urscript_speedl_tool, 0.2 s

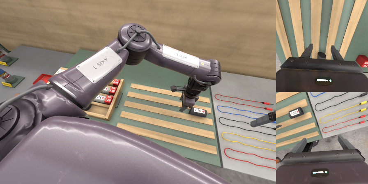R 483 395 88, 0 100 0, 90 0 -44, 110. L 256 567 279, 0 100 0, 24 0 97, 63. Base. Head 26 57. Camera 651, 0 84 54, 100 0 0

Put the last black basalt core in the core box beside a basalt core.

speedl(in_tool([-0.004, -0.012, -0.005, 0.00, 0.00, 0.00]), a=5) # right
rq_move(0) # right
speedl(in_tool([0.011, -0.002, -0.003, 0.00, 0.00, 0.00]), a=5) # left
rq_move(109) # left
set_base([0.017, -0.058, 0.00])
set_head([0.00, 0.00])
